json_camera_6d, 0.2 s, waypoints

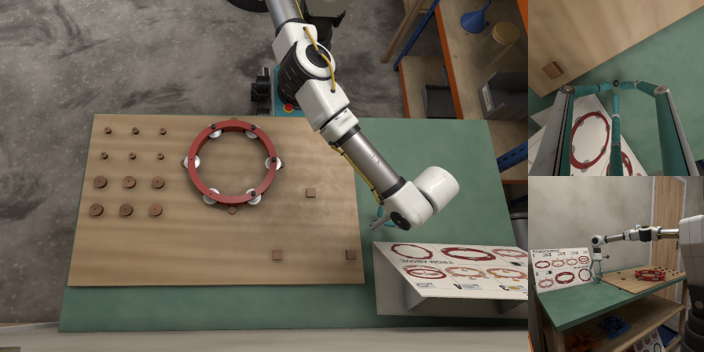R 327 124 1022, -6 33 94, 84 -49 22, 19, tips 0 -16 199, 13 8 199, -14 8 200. Base. Camera 1020, 6 -33 -94
{"arm": {"position": [0.327, 0.124, 1.022], "rotation": [-0.537, -0.807, 0.247, 0.842, -0.492, 0.222], "gripper": 0.019, "thumb": [0.000, -0.016, 0.199], "index": [0.013, 0.008, 0.199], "middle": [-0.014, 0.008, 0.200]}, "base": [0.000, 0.000, 0.000]}

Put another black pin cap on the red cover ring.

{"arm": {"position": [0.323, 0.128, 1.039], "rotation": [-0.537, -0.807, 0.246, 0.842, -0.492, 0.223], "gripper": 0.019, "thumb": [0.000, -0.015, 0.199], "index": [0.013, 0.007, 0.199], "middle": [-0.014, 0.008, 0.200]}, "base": [0.000, 0.000, 0.000]}
